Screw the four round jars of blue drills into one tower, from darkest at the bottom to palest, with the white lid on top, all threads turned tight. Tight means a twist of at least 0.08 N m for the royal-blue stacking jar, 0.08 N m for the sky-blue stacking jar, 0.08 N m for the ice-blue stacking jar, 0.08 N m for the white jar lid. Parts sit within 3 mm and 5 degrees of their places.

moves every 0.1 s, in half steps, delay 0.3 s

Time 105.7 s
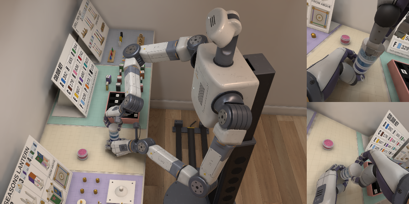C543 R464814536500600500413500548043t513517624i523575625m506575625r490543556l478541551e486759607 L464840535470560574592500538043t514483624i523425625m506425625r490457556l478458551e564808455

R500498500500494500500t502492500m501507500r500499503l500499503
R500498500500454500500t502496500i500504500r500498507l501498506
R500498500500412500500t501500500i500499500r500499504l500499503e514458573
R500498502500390500500
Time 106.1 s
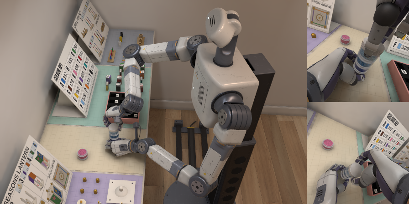C543 R464814536500600500413500549055t513512624i523581625m505581625r490542556l478541551e486759607 L464840536469560574592500539043t515484624i523425625m506425625r490457556l478458551e564808455

R502498502500386500500t500501500r500500502l500500502e529444591
R502498500498386500500 Lt503465490m500515496
R500498498498392500500r500500502
R498496500498430502500r500500502l501500502
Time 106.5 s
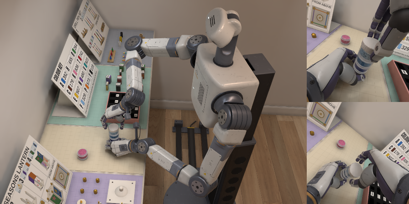C543 R464814536501600501400501499062t515508624i523585625m506585625r490540562l478540556e489752619 L464840535469560574592500539043t515484624i523425625m506425625r490457556l478458551e564808456

Rr500500502
R500500500498496500500
R500500500
R500500500t500507500i500494500m500494500
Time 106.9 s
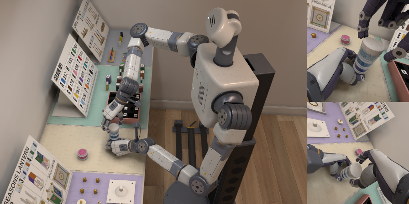C543 R464813536500600501424500435062t515508624i523585625m506585625r490540565l478539558e494743632 L464840535469560574592500539043t515484624i523425625m506425625r490457556l478458551e564808456

R500502498t500513500i500488500m500488500
Rt500512500i500488500m500488500
R502502498t500511500i500488500m500488500
Rt501505499i500499499m500499499
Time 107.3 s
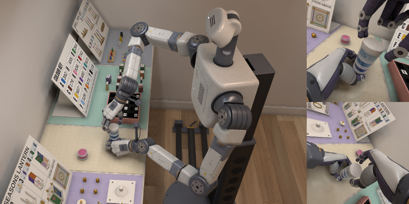C543 R464813536500600500425500434059t515510624i523583625m506584625r490540566l479540559e494743632 L464840535469560574592500539043t515484624i523425625m506425625r490457556l478458551e564808456

Rt502520496i499494498m500494497r500500497l500500498
Rt503532491i498488497m500488495
Rt503533491i498484497m500485495r500500497l501500497
Rt503533490i498481496m500482495r500500497
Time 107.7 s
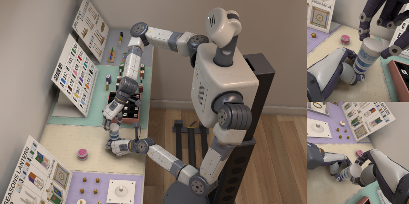C543 R464814536500600500425500434044t515515625i524574626m506574626r490540566l479540559e494743632 L464840535469560574592500539043t515484624i523426625m506425625r490457556l478458551e564808456

Rt503533490r500500497l501501498
R498502500500502500500i498482496r500500497l500500498
R498504500500520500500r500500497l500500498e495508490 Lt503466490i499518496
R500506500500538500500
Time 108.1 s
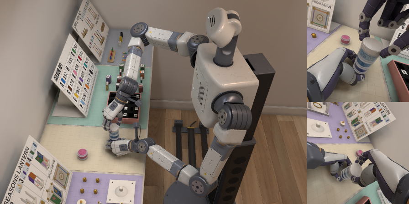C543 R464814536500600500425500434042t515519624i524575625m506576625r490540563l479540557e494743632 L464840535469560574592500539043t515483624i523425625m506425625r490457556l478458551e564808455

R500506500500530500500i498483496r500501497l500501498
R500506500500514500500
Rt509535489l500501498
hold
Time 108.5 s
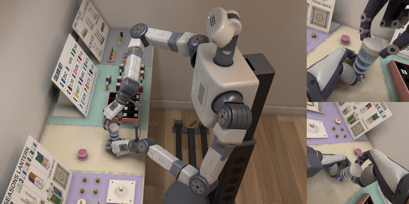C543 R464814536500600500417500444042t512518624i524574625m507575625r490540559l479540554e493745631 L464840535469560574592500539043t514483624i524425625m506425626r490457556l478458551e564808455

R498506500500504500500t511535489r499501499l500501499
R500506500500522500500
R500506500500538498500e489516477
R498506500500532498500t512535489r500502499 Li498519495m500517494
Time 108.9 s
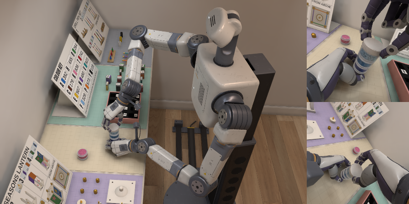C543 R464814536500600500414499449041t510518624i525573625m507575625r490541557l478541552e493746630 L464840535469560574592500539043t513483624i524425625m506425626r490457556l478458551e564808455

hold
Rt516535489m498482494 Lt507468491m500518494
hold
Rt514527494i497489498m498486496 Lt505475495i498515497m499514496
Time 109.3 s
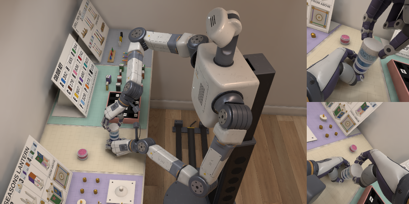C543 R464814536500600499407500464041t508518624i525573625m508576625r490542556l478542551e492748627 L464840536470560574592499538043t512482624i524425626m506424626r490457556l478458551e564808455

R500504502502504500500t505509499i499496499m500495499 Lt502491499i499505499m499505499
R500502502t500499500i500501500m501501500 Lt500501500i500499500m500499500
Rt500497500i500503500m501503500 Lt500503500i500497500m500497500
Rt500495500i500505500m500505500 Lt500504500i500495500m500494500
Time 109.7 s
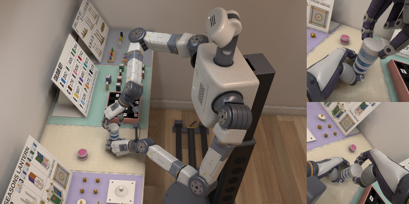C543 R464814536500600500406500465042t508518624i525573625m507576625r490543556l478542551e492748627 L464840536470560574593499538043t512482624i525425626m507424626r490457556l478458551e563808455

Rt504484500i500517500m499516500r500498504l501498503 Lt502515500i499484500m500485499r500502504l501502502
R498496500t506485500i499517500m499517500l500499502 Lt503518500i499484500m500484499r500501504l501503503
R498478500t506490500i499511500m499509500r500498507l500498505 Lt502512500m500489499r500502507l500502505
R500456500t504498500i499503500m499501500r500500504 L502500498t501504500
